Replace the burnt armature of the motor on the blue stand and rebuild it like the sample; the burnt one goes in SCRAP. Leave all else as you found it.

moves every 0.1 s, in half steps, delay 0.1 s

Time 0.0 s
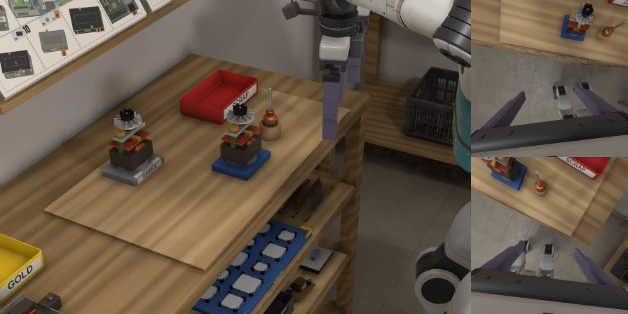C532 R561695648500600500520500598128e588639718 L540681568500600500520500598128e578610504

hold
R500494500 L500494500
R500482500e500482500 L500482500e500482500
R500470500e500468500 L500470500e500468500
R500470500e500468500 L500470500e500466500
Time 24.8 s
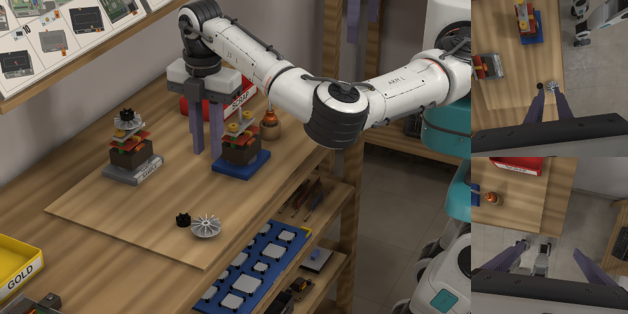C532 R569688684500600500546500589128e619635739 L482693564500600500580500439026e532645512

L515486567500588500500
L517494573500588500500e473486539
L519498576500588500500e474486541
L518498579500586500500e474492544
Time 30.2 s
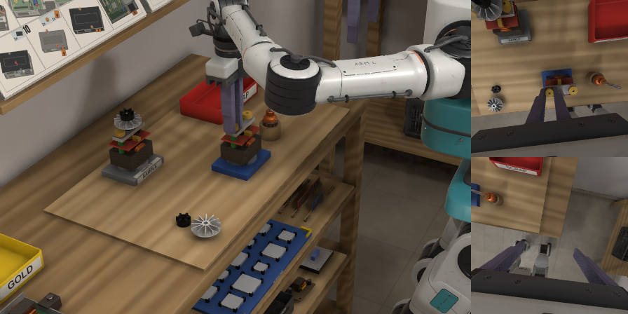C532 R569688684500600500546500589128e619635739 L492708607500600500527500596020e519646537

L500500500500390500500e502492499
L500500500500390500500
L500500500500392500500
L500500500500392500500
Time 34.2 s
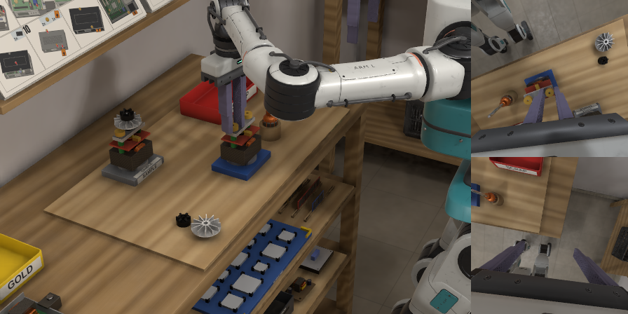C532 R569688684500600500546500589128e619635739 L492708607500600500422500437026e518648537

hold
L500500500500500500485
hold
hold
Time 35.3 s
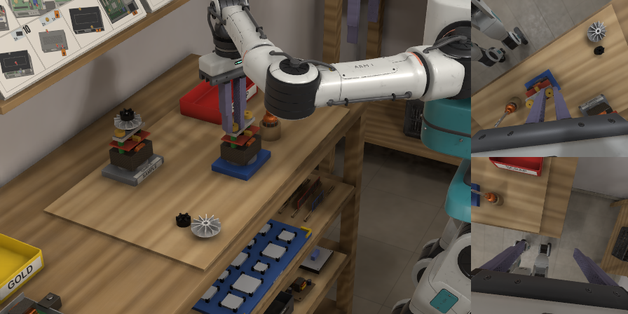C532 R569688684500600500546500589128e619635739 L492708607500600500423500437020e518648537

L500500500500392500500e499496503
L500500500500392500500
L500500500500390500500
L500500500500390500500e500496500
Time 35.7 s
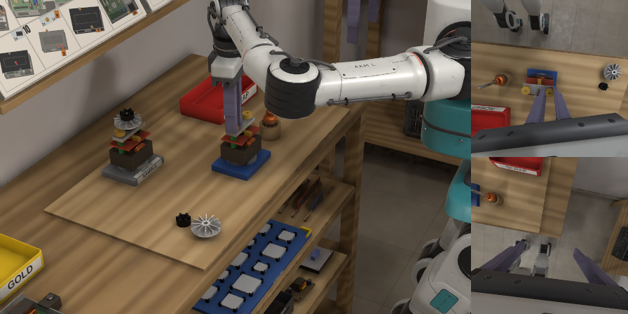C532 R569688684500600500546500589128e619635739 L492708607500600500494500400020e518648537

L500500500500392500500
L500500500500392500500
L500500500500390500500e502494496
L500500500500390500500
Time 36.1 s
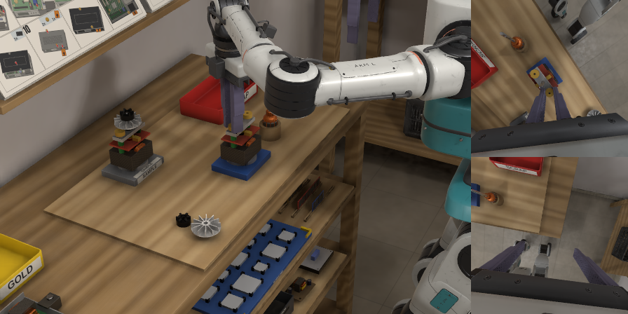C532 R569688684500600500546500589128e619635739 L492708607500600500570500428020e518647537

L500500500500392500500
L500500500500392500500
L500500500500390500500e500496500
L500500500500390500500
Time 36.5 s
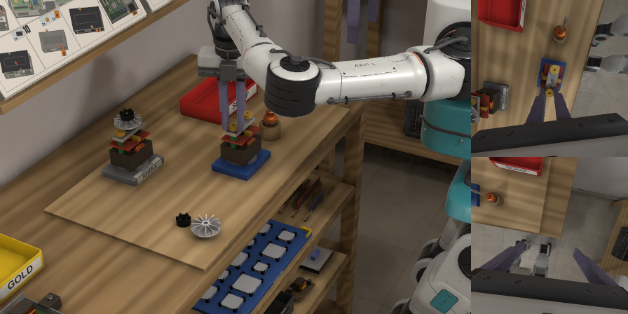C532 R569688684500600500546500589128e619635739 L492708607500600500600500504020e518647537

L500500500500392500500
L500500500500392500500e502494496
L500500500500390500500
L500500500500390500500
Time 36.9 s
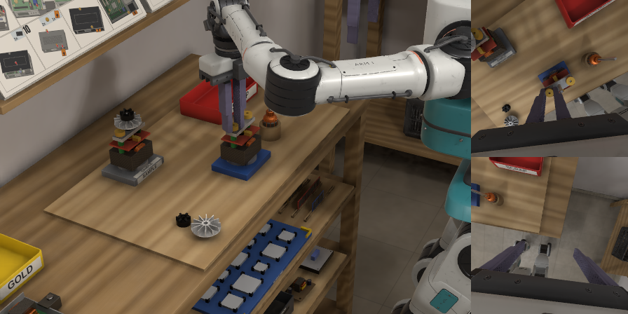C532 R569688684500600500546500589128e619635739 L492708607500600500564500577020e518646537

L500500500500392500500
L500500500500392500500e500496500
L500500500500390500500
L500500500500390500500e502492496
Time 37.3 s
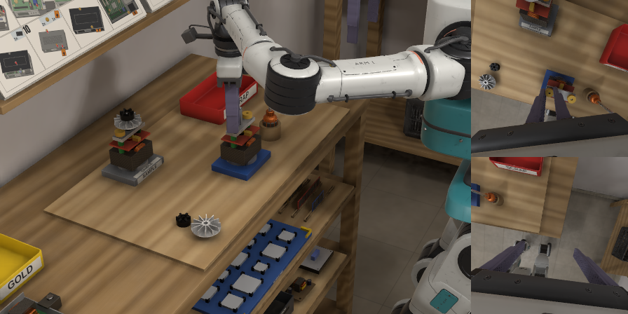C532 R569688684500600500546500589128e619635739 L492708607500600500486500599020e518646537

L500502500500392500500
L500502500500392500500
L500502500500390500500
L500502500500398500510e502494496
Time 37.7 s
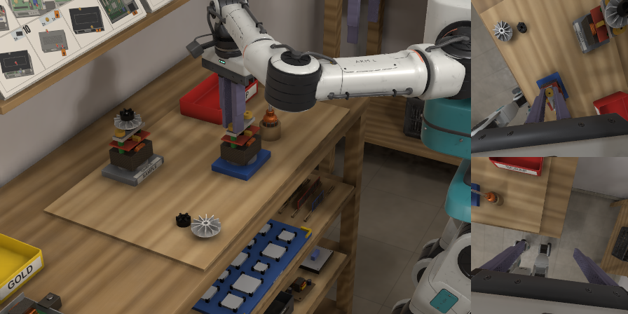C532 R570688684500600500546500589128e619635739 L492708607500600500417500556020e519645537

L500502500500438500506
L500502500500478500500
hold
L500500500500508500500
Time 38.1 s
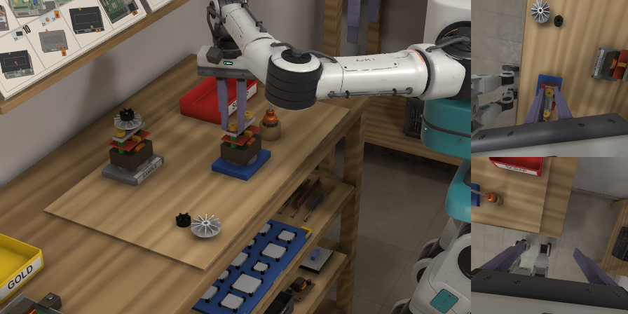C532 R569688684500600500546500589128e619635739 L492708607500600500402500520030e519644537

L500498500500548500500
L500498500500588500500
L499500498500606500500e501502497
L500500500500608500500
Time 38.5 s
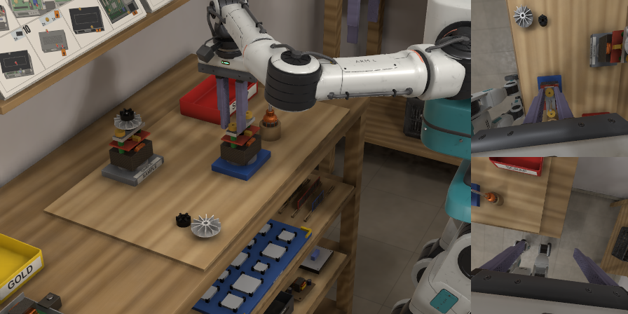C532 R569688684500600500546500589128e619635739 L492708607500600500421500561026e519645537

L500498500500608500500
L500500500500610500500e500500500
L500502500500610500500
L500500500500608500500
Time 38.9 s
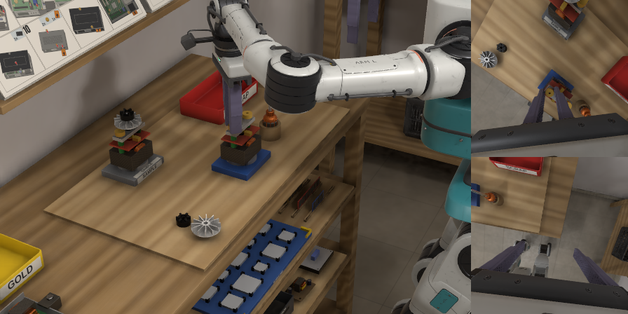C532 R569688684500600500546500589128e619635739 L492708607500600500493500600026e519645537

L500500500500608500500
L500500500500610500500e500500500
L500500500500610500500
L500500500500608500500
